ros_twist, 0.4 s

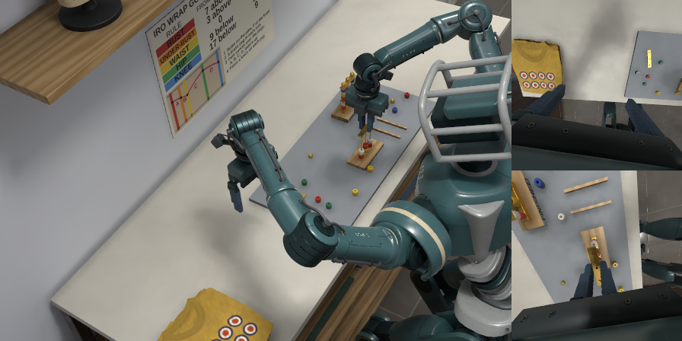R 417 -125 933, 1 0 -100, -99 -15 -1, 13. L 390 342 1087, 0 0 -100, 0 -100 0, 110. Base. Camera -439 1055 2289, 52 -46 -72, -73 -68 -10

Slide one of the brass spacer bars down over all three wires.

right_twist: {linear: {x: 0.001, y: 0.000, z: -0.123}, angular: {x: 0.00, y: 0.00, z: 0.00}}
right_gripper: {position: 0.000}
left_twist: {linear: {x: 0.000, y: 0.000, z: 0.000}, angular: {x: 0.00, y: 0.00, z: 0.00}}
left_gripper: {position: 0.110}
cmd_vel: {linear: {x: 0.000, y: 0.000}, angular: {z: 0.000}}
